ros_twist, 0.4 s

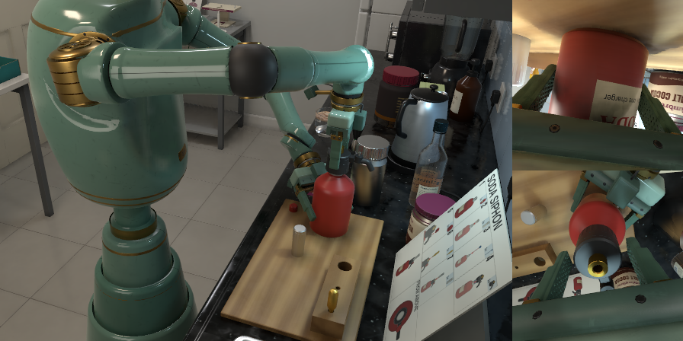R 523 -44 211, 0 0 -100, 24 97 0, 68. L 521 -42 59, 47 -74 -48, 84 54 0, 92. Base. Camera 465 -1059 740, -11 86 -50, 99 15 4

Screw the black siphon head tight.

right_twist: {linear: {x: -0.001, y: 0.001, z: -0.003}, angular: {x: -0.01, y: 0.00, z: 0.04}}
right_gripper: {position: 0.068}
left_twist: {linear: {x: 0.000, y: 0.000, z: 0.000}, angular: {x: 0.00, y: 0.00, z: 0.00}}
left_gripper: {position: 0.082}
cmd_vel: {linear: {x: 0.000, y: 0.000}, angular: {z: 0.000}}
